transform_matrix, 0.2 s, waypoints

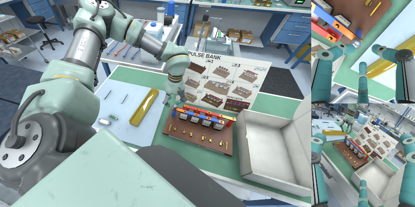R 279 -277 332, 52 84 -12, 84 -53 -11, 142, tips 0 -82 147, 71 41 147, -71 41 147. L 458 242 137, 1 0 -100, -100 4 -1, 39, tips 0 28 146, 24 -14 146, -24 -14 146. Base. Head 39 51. Camera 84 46 636, 49 39 -78, 62 -78 0
right matrix: 0.154 0.838 0.523 0.279 0.040 -0.534 0.844 -0.277 0.987 -0.110 -0.116 0.332; gripper: 0.142; thumb: 0.000 -0.082 0.147; index: 0.071 0.041 0.147; middle: -0.071 0.041 0.147
left matrix: -0.037 -0.999 0.011 0.458 -0.999 0.037 0.000 0.242 0.000 -0.011 -1.000 0.137; gripper: 0.039; thumb: 0.000 0.028 0.146; index: 0.024 -0.014 0.146; middle: -0.024 -0.014 0.146
base: 0.000 0.000 0.000
head: 0.674 0.893

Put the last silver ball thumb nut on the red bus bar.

right matrix: 0.153 0.838 0.523 0.279 0.041 -0.535 0.844 -0.277 0.987 -0.108 -0.116 0.332
left matrix: 0.155 -0.985 0.072 0.431 -0.988 -0.154 0.014 0.299 -0.003 -0.073 -0.997 0.149; gripper: 0.040
